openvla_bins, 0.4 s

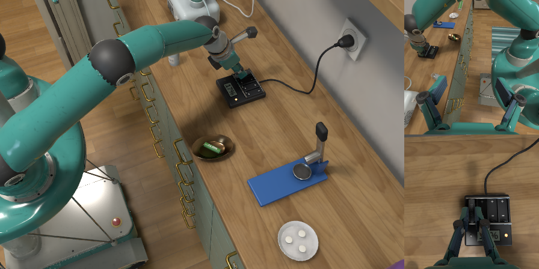R 115 -192 1138, 46 30 84, 40 77 -49, 13. L -318 -354 954, 40 89 21, -87 44 -21, 96. Camera 903, 0 -53 -84

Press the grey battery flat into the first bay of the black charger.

128 127 125 128 128 128 74 128 128 128 128 128 128 255
